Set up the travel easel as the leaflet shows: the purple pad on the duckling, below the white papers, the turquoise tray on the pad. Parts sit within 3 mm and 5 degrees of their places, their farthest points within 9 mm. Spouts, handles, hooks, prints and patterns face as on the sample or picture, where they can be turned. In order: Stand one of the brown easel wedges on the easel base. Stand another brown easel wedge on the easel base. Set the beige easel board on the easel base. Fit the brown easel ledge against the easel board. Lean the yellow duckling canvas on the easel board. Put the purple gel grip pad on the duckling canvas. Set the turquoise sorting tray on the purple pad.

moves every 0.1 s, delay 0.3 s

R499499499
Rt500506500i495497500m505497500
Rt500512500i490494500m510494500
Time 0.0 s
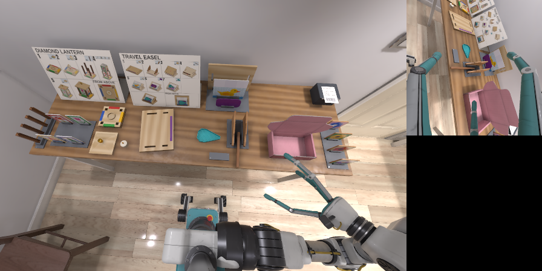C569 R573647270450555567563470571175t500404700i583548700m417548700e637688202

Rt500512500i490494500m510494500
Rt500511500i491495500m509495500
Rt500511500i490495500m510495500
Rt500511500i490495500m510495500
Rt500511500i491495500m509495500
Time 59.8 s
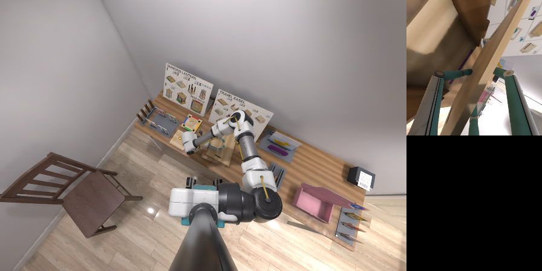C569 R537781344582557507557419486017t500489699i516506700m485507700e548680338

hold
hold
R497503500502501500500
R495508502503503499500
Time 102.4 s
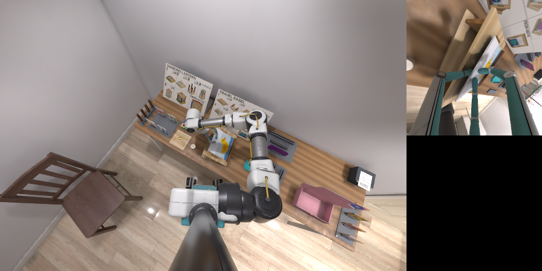C569 R521777350548586480580449468014t500493699i514509699m487509699e566679337

hold
hold
Rt500504500i505503500m495503500
Ri508505502m491505502
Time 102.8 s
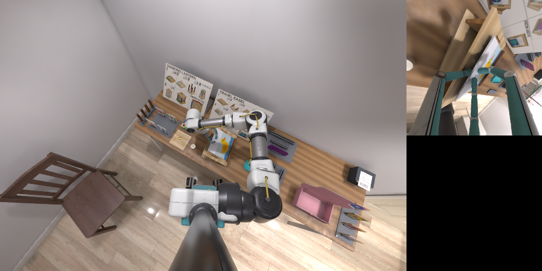C569 R521777350548586480579448468014t500491700i514508699m486508699e566679337

Rt500504500i509505502
Rt500504500i509505502m491504502
Rt500503500i509505502m491505502
Rt500502499i509505502m491505502
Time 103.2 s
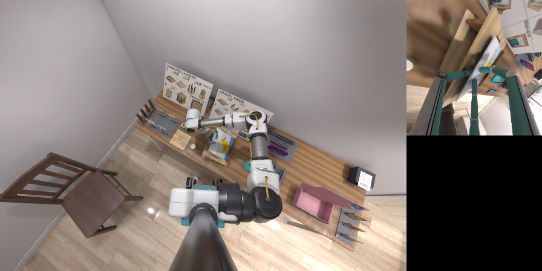C569 R521777350547586480580449468024t500494700i521513701m479513701e566679337

Rt500497499i509505501m491505501
Rt500497499i509505501m491505501
Rt500497499i509505501m491505501
Rt500498499i509505500m491505500
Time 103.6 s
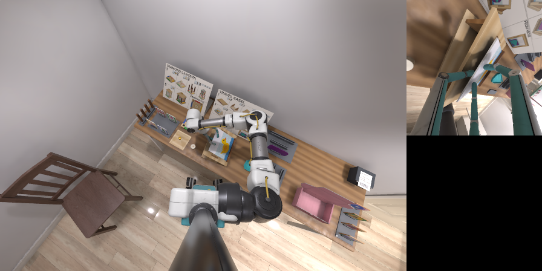C569 R521777350547586480580449468039t500496699i531518703m469518703e566679337

Rt500499500i509505500m491505500
Rt500501501i509505500m491505500
Rt500503501i509505500m491505500
Rt500505501i516510498m484510498
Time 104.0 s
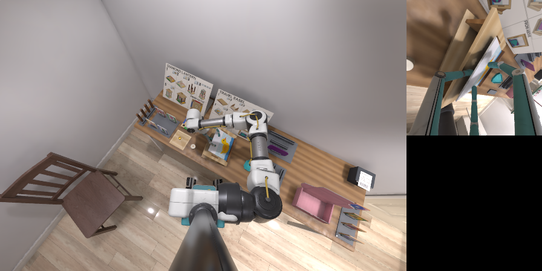C569 R521777350547586480580449468059t500491699i543525703m458525704e566679337

R496497500t500506500i516510498m484510498
R493495502t500505500i516509498m484510498
R489494503t500502499i511506499m488506498
R487493504t500498499i508504499m491505499
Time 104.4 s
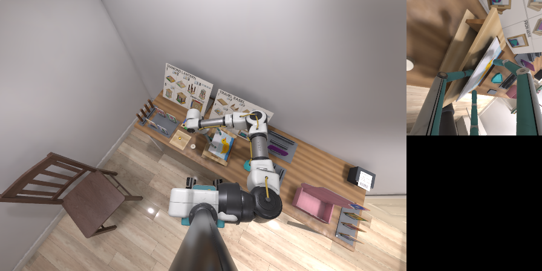C569 R520777350547586480580449468082t500496700i559535702m441535703e566679337

R487490504t500495498i507504499m492504499
R488486504t500495498i506504499m494504499e489485505
R490476503t500496499i506503499m494504499e491475507
R492468503501501500500t500499501i506503499m494503499e496471507
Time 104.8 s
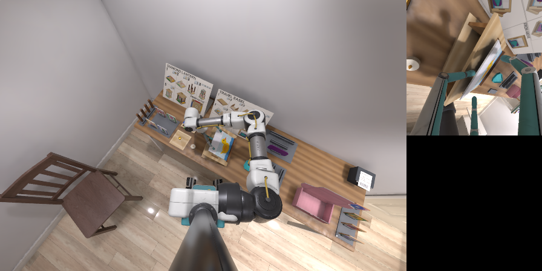C569 R517775352547586480580449468102t500495699i571542701m427542701e563678337

R498469502505505501500t500501502i505503499m494503499e506475505
R506477502510509501500i505503499m494503498
R518488502518515502500i505503499m494503498
R526497503524519504500t500501500i505502499m496502499
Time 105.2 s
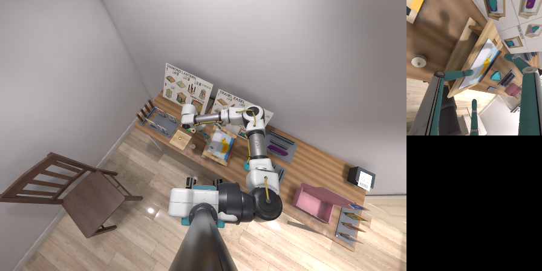C569 R515766353547586481579450466115t500492699i579546700m420546700e562670340

R532502502527523505500i504502499
R534504501528525506500
R535504500528526507500
R534504500528527508500
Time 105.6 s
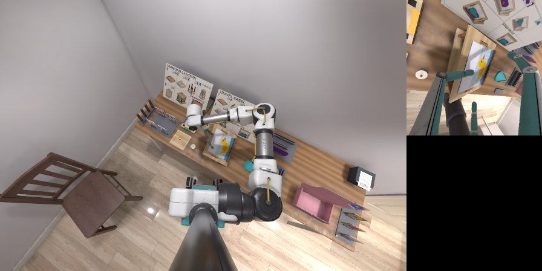C569 R522764356540591495571465439123t500494700i585549699m414550698e576666338

R535504499527528510500e554517471
R535504498526528511500e555520466
R537504497524529512500
R537504497523529512500
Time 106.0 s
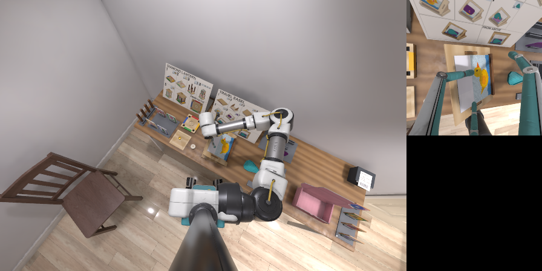C569 R534766358533593515548497412123t500494700i586549698m414549698e595668330

R536504497522530512500
R536504496521531513500
R536504496519532514500
R537504495517532514500
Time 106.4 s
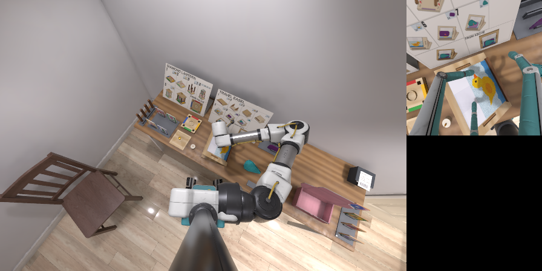C569 R546768358527591530513528405123t500494700i586549698m414549698e611675318

R537504495515533513500
R536504494514534513500
R536504493513535513500
R536504492512535513500
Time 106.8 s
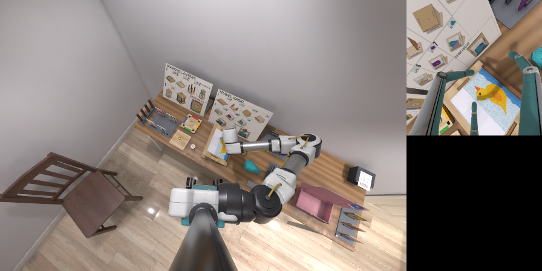C569 R559770358526588539470546416123t500494700i586549698m414549698e623680303

R536503492512535513500
R535504491512535513500
R534504490512535513500e516497470
R534504489512535513500
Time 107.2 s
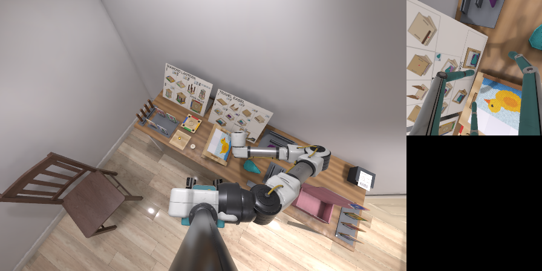C569 R572771356528587541432548445123t500494700i586549698m414549698e631682291

R533504488513535513500
R532504487514535513500
R532505486514534513500
R531505485515533513500
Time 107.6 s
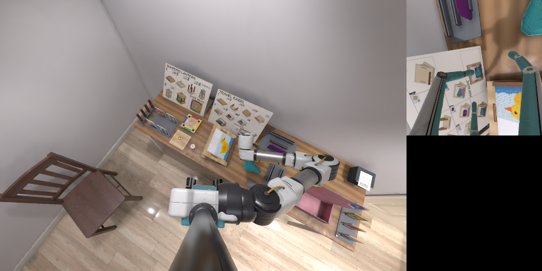C569 R585773353532586541410540486123t500494700i586549698m414549698e636681281

R531506484515533514500
R530506483516533514500
R530506483516533514500
R529506482517533514500
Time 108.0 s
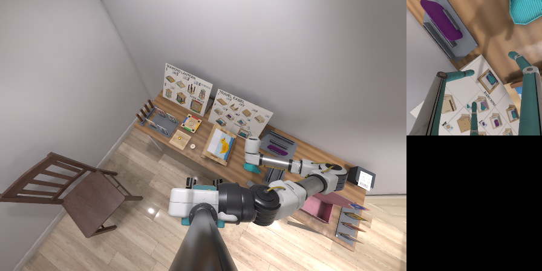C569 R596775348535584542408523530123t500494700i586549698m414549698e640680271

R528507481517532515500
R527507480518531516500
R526508480518531517500
R525508479518531517500
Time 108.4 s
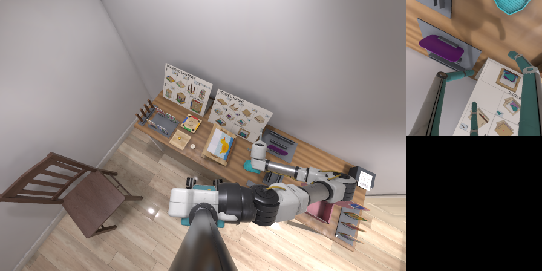C569 R607778342537582544426498567123t500494700i586549698m414549698e643676261

R525509478518531517500
R524509477518530518500
R523510476519529519500
R523510476519528520500
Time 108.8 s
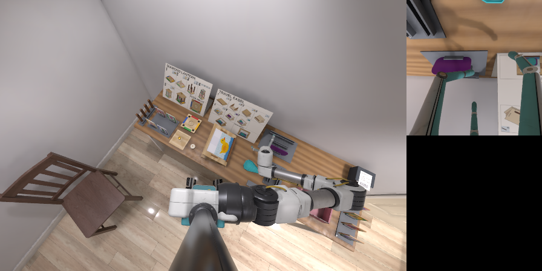C569 R617781336538580547458469586123t500494700i586549698m414549698e645671253

R522511475519527521500
R520512475519526521500
R517511477517523520500
R514509480515519518500
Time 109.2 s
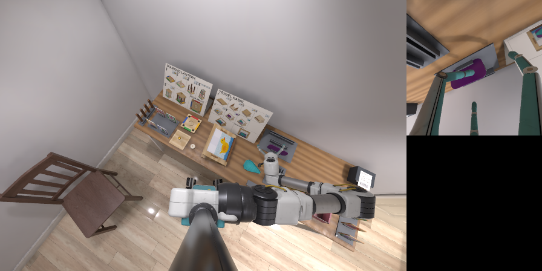C568 R625785328536577552499445583123t500494700i586549698m414549698e646666247

R510506485511514513500
R506504489507509509500
R502502494504505505500
hold
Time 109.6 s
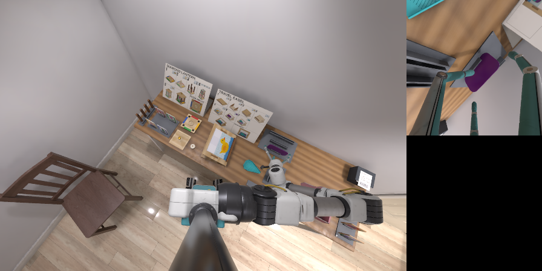C568 R630788322533575558531434568123t500494700i586549698m414549698e646662244

hold
hold
R499498500
hold
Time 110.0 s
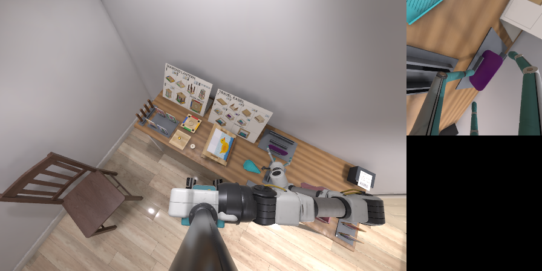C568 R631789320533574559537433564123t500494700i586549698m414549698e646662244

hold
R499498501
hold
hold
R499498500
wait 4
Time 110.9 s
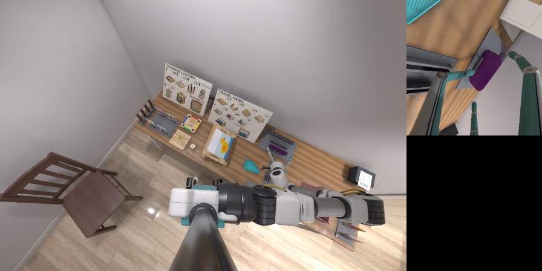C568 R631789320533574559537433564123t500494700i586549698m414549698e646661243

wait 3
R499499499
hold
hold
R501504503
R503510508500500499500
R506516513
R507519515
R507518515
R506516513500501500500
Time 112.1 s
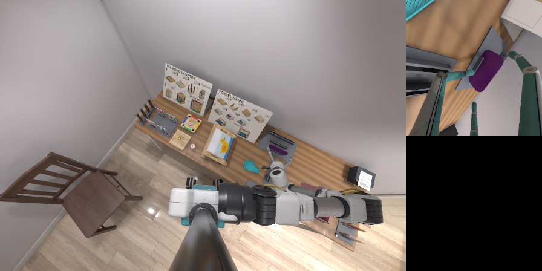C568 R633792323533574559536433564123t500494700i586549698m414549698e646664245

R505513511
R503510508e498509509
R502505505
hold
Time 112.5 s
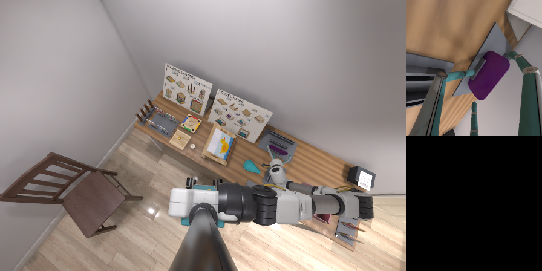C568 R635798328533574558537433564123t500494700i586549698m414549698e645670248

hold
hold
hold
Ri495497501m504498501
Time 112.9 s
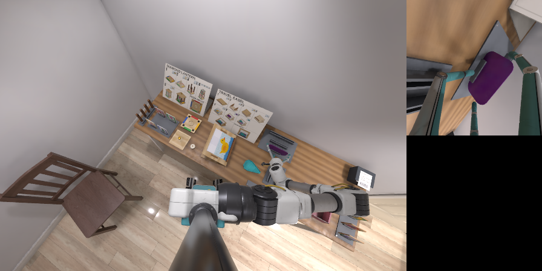C568 R636800329534574558537433564123t500494700i586549698m414549698e645672249

hold
Rm504498501
Ri495498500m504498500
Ri495498500m504498500
Ri496498500m504498500
Ri495497501m505497501
Ri493496502m507496501
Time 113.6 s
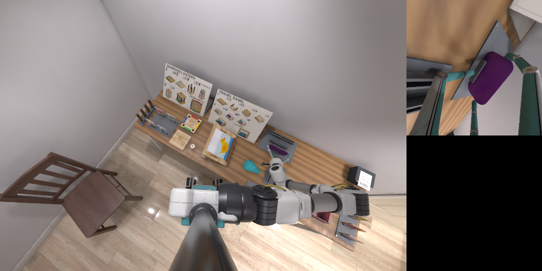C568 R636800329534574558537433564114t500494700i579545699m420546699e645671249

Ri491496502m508496501
Ri490496503m510496502
Ri488497503m513496503
Ri487498503m515497504
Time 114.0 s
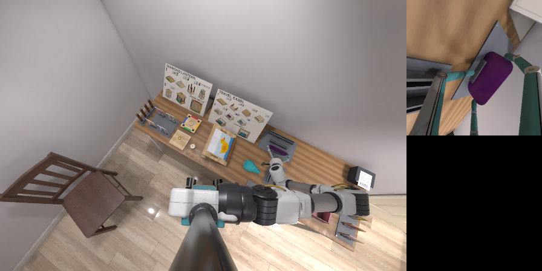C568 R636800329534574558537433564111t500494700i578544699m421544699e645671249

hold
R499498499
R499493500
R499487501
R498477501500499500500
R496471500500497500500
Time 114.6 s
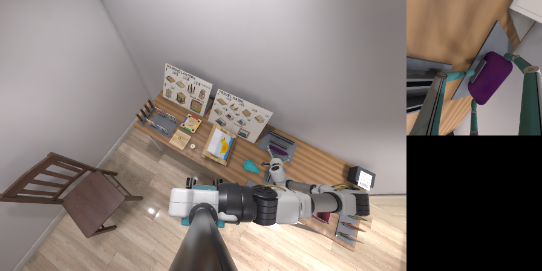C568 R636800329534574558537433564110t500494700i577543699m422544699e645671249

R486473500499490500500
R473480502497482501500
R460486503495474501500
R452489505494468502500
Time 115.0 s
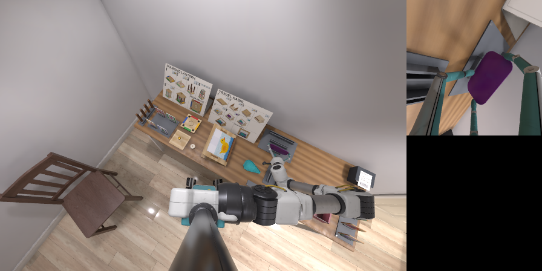C569 R635793329532574559535433565110t500494700i577543699m422543699e646665246

R446490505494464501500
R445491505494463501500
R445491506493463500500
R446491508493464500500
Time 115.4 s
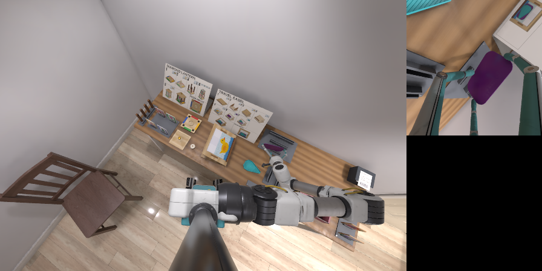C568 R620788331512578561514438577110t500494700i578543699m423543699e646660244

R449491508494467499500
R452491509495469498500
R455492508496471498500
R455492507496471497500
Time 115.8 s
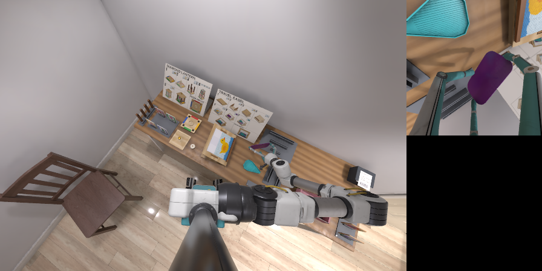C568 R600786332486583554478445580110t500494700i578543699m423543699e646660245

R453493506496470497500
R449493506495467496500
R445493505495465495500e495518534
R447493504496467495500e493517538
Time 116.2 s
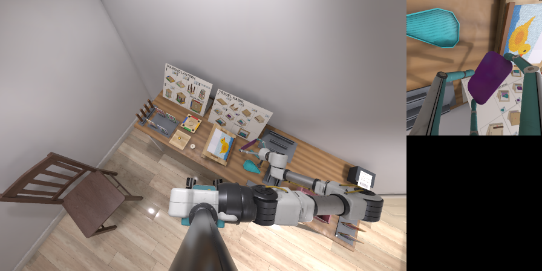C568 R583784335471586542450449570110t500494700i578543699m423543699e646664249

R453493503497471495500
R465494502497478496500
R476496501498485497500
R487497501499492498500
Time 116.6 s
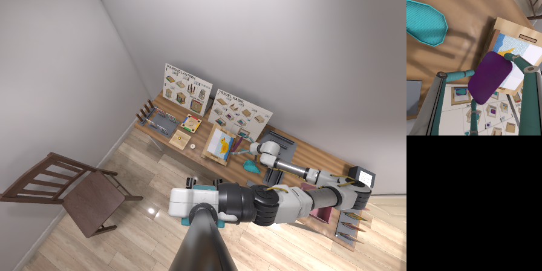C569 R565782336463590524424456547110t500494700i578543699m423543699e644671261

R494498500
hold
hold
hold
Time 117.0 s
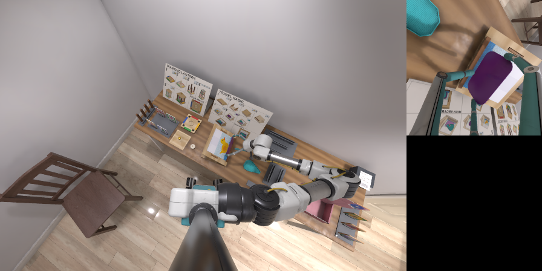C569 R558781336462591515415459534110t500494700i578543699m423543699e642674267

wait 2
R497503500
R495508501
R491511502
R489511503
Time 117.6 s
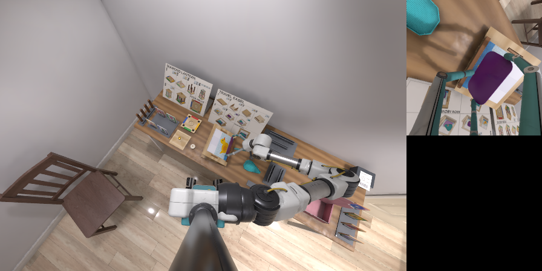C569 R557782336462591515415459534110t500494700i578543699m423543699e642674267

R487510504
R486508505
R485508505
R485508504
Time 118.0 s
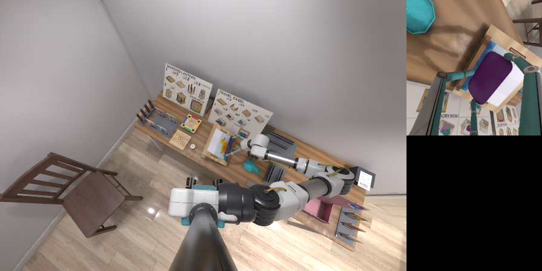C569 R554786337462591515415459534110t500494700i578543699m423543699e640677271

R487509503500499500500
R489509503
R492508502
R493507501
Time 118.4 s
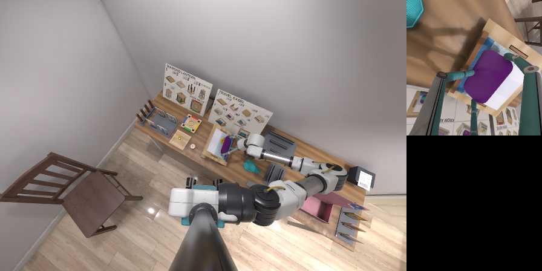C569 R550789339462591515415459533110t500494700i577543699m422543699e638681274

hold
Ri498501500m502500500
R497502500t500499501i496501501m504501501
Ri494501501m506501501
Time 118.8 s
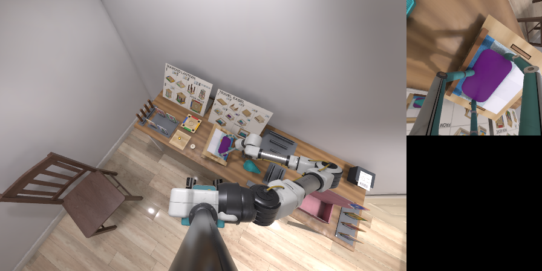C569 R548792340462591515415459533110t500494699i578543699m422543699e637684276

Rt500497502i491500502m509500502
Rt500496502i500504501m499504501
Rt500495503i500503501m500503501
Rt500493503i501502501m499502501
Rt500493503i506502499m494502499
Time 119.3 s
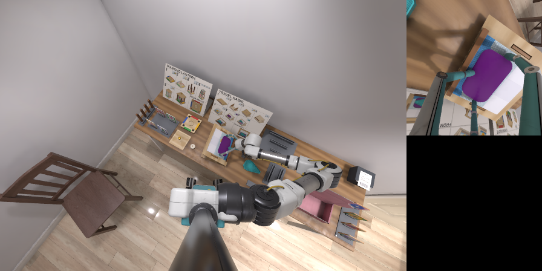C568 R548792341463592515415460533111t500495699i578545699m422545699e636684277

Rt500493502i506501498m494501498
hold
hold
Rt500495502
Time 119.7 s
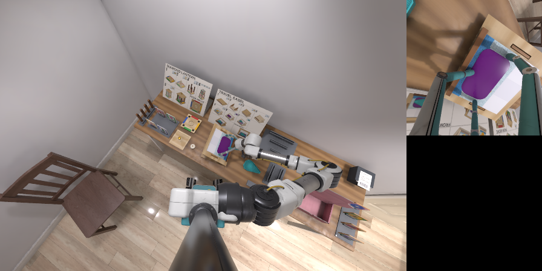C568 R547791341462591515415459533119t500493700i582549699m418549699e636684277

Rt500496501i501499500m500499500
Rt500497501
Rt500498501
hold
Rt500498502
Rt500498502
R498501499
R499497498t500497502
R501493498
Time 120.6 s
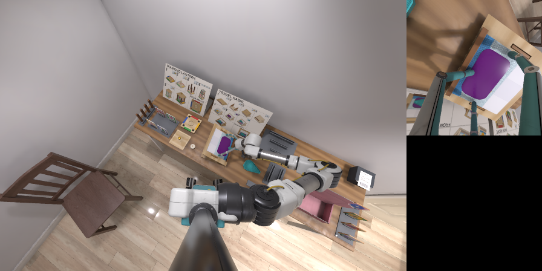C568 R548792341462591515415460533121t500494700i585548698m416548698e636684277

R504486496t500497501
R507481496t500500499i500501500m499501500
R506481496t500502498
R505486497
R502492497
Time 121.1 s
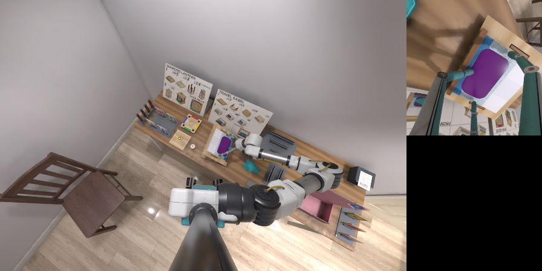C569 R549789339462591515415459533123t500491701i585548698m416548698e638681274

Ri501501501m500501501
hold
hold
hold
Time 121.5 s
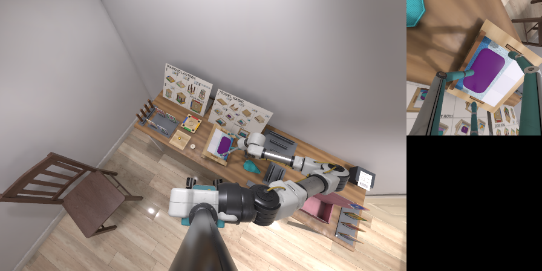C569 R551785339462591515415459533123t500493699i585549698m414549698e639679273

R503498496502499498500t500460501i464479502m535480502
R509498491504496494500
R519501480507490488500t500463499i469482499m531482499
R528504471510484482500t500485498i489494498m511493498
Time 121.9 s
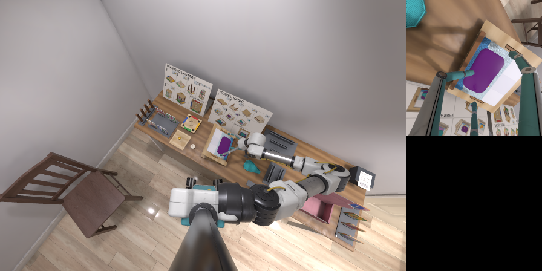C569 R551784339462591515415460532118t500484701i579545701m422545701e640679272

R538508464508477480500
R544509460503471480500t500498500
R548511459498467480500
R548511459494466481500
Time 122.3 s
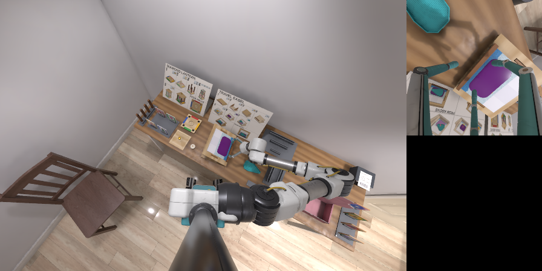C569 R561786331476595519404474514095t500447699i547527700m453527700e642676266

R543510463492469484500
R536508468492474488500m501500500
R527506476493481492500
R518503484494487495500
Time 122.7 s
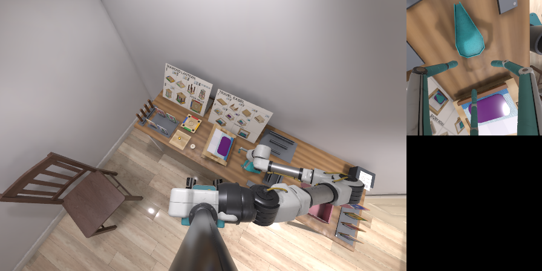C569 R579790316493599509403495475095t500447700i547527700m453527700e644671260

R509501492
hold
hold
hold
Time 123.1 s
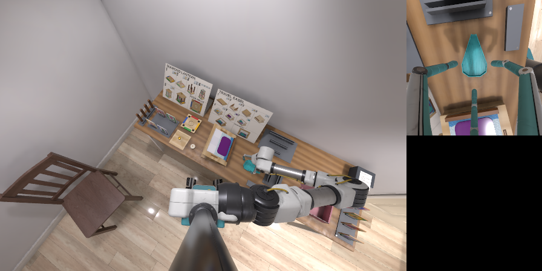C569 R588792309499600501409499458095t500447700i547527700m454527700e645670258

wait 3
R499504499
R499510499
R499518499
R498522499500500499500e497509510
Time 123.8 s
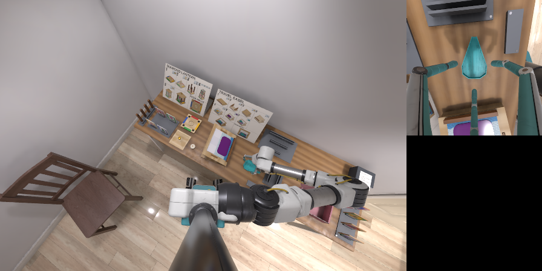C569 R588792309499600500409500458095t500447700i547527700m454527700e644670258

R498522499
R498519500
R499515499
R500511499500500500500
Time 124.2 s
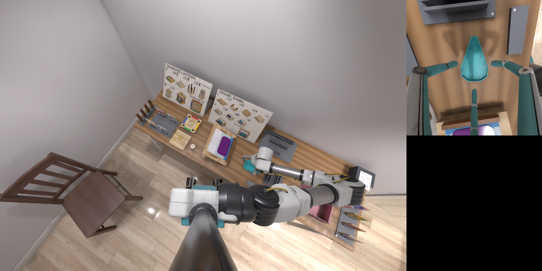C569 R588799309500600500409500458095t500447700i547527700m454527700e643673262

R499506499
hold
hold
hold
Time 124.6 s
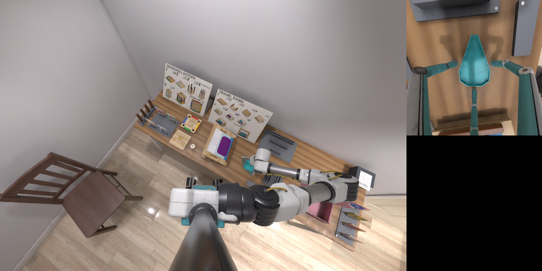C569 R588804309500600500409500458095t500447700i547527700m454527700e642675263

Rt500503500i498499500m502498500
R499499499t500508500i493496500m507496500
Rt500501500i498499500m502499500
Rt500506499i492495499m508496499
Rt500502500i498499500m502499500
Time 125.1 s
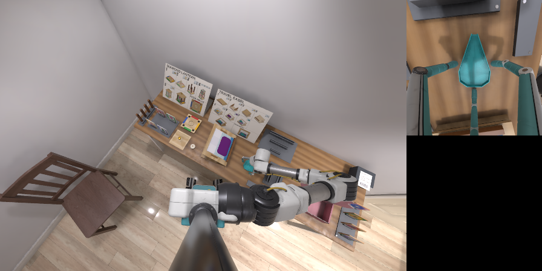C569 R588805309500600500409500458089t500450700i545526700m456525700e642676263

R499499499t500505500i496497500m504497500
Rt500502500i497498500
Rt500506499i492495499m508495499
hold
Ri492496499m508496499
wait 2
